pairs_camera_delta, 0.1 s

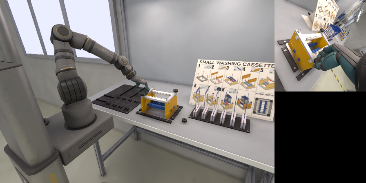R 30 10 919, 8 91 40, 96 4 -27, 18, tips 14 25 105, 19 55 104, 2 56 103. Base. Camera 502, -8 -91 -40

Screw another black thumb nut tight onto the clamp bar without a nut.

position x=+0 y=+0 z=+0 rotation rx=+0.8 ry=+9.2 rz=+3.9 grip=-15 thumb thumb_x=+2 thumb_y=+31 thumb_z=-13 index index_x=-1 index_y=-16 index_z=-6 middle middle_x=+2 middle_y=-15 middle_z=-7 | base forward=+0 left=+0 turn_left=+0.0
